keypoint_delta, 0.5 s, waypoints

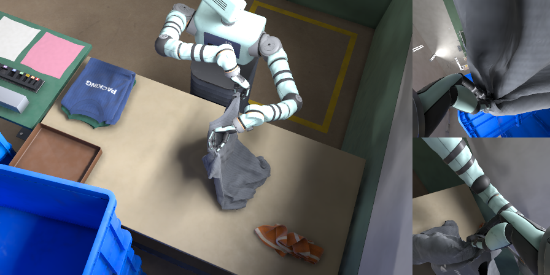R 210 1478 991, -13 94 -32, 93 0 -38, 0, tips 13 30 105, 18 42 105, 5 43 106. L 106 1478 742, -33 50 -80, 93 0 -38, 0, tips 13 -31 105, 19 -43 106, 2 -45 105. Base. Camera 2671, 4 88 47, 100 -5 0

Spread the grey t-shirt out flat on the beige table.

R496505502500499500500499500t504533483i497478488m499489493 L496504502495502502504502499t504468483i496522489m502508495 B500500500
